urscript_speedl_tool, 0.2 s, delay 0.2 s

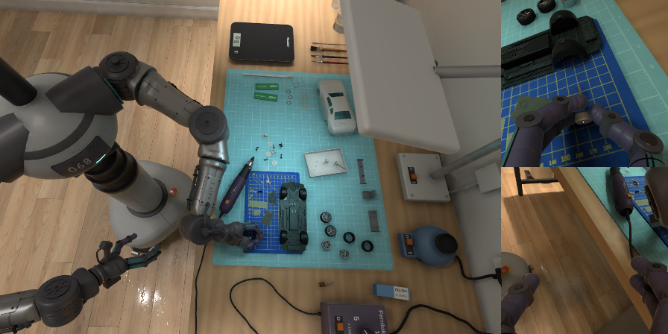R -210 618 57, 55 59 60, 84 -34 -43, 65, tips 0 -38 96, 8 38 97, -8 38 97. L 47 681 80, 80 60 -3, -28 33 -90, 4, tips 0 9 95, 8 -4 95, -8 -10 97. Camera 699, 4 93 37, 100 -4 0

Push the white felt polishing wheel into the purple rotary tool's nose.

speedl(in_tool([0.000, 0.000, 0.000, 0.00, 0.00, 0.00]), a=5) # right
rq_move(55) # right
set_thumb([0.000, 0.000, 0.000]) # right
set_index([0.000, 0.000, 0.000]) # right
set_middle([0.000, 0.000, 0.000]) # right
speedl(in_tool([0.001, 0.001, 0.001, 0.00, 0.00, 0.00]), a=5) # left
rq_move(255) # left
set_thumb([0.000, -0.006, -0.004]) # left
set_index([0.000, 0.000, 0.000]) # left
set_middle([0.000, 0.000, 0.000]) # left
